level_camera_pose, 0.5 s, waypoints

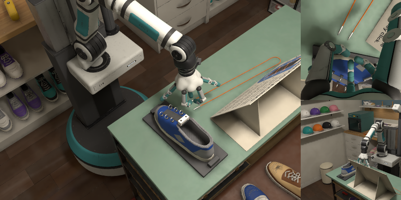R 76 1032 724, 13 98 -16, 15 -18 -97, 18, tips 0 -17 133, 113 -37 129, 10 13 133, -10 13 133, -111 -36 131. Base. Camera 1114, -7 81 58, 100 8 0
R519758431513598484515482403018t500500500i500500500m500500500r500500500l500500500 B500500500

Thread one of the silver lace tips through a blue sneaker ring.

R519765431512598485514483402018t500499500m501502500r499502500l498499498
